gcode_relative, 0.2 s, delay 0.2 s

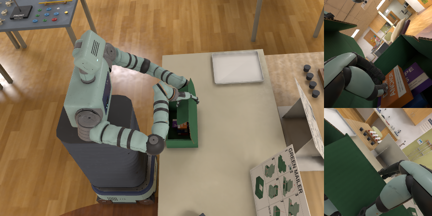R 500 6 217, 15 2 -99, 97 17 15, 81, tips 16 -14 102, 18 89 104, 3 90 105. L 475 6 69, 6 -51 -86, -9 86 -51, 6, tips 13 -31 103, 17 -50 105, 3 -49 105. Base. Camera 549 -963 1519, -11 58 -80, 99 4 -11

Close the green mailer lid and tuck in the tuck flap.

T1 G91 G1 X35.9 Y0.1 Z4.8 A-1.2 B5.9 C0.3 S77.6
T1 M100 (thumb) -0.9 2.2 -0.2
T2 G91 G1 X0.0 Y0.0 Z0.0 A0.0 B0.0 C0.0 S38.3
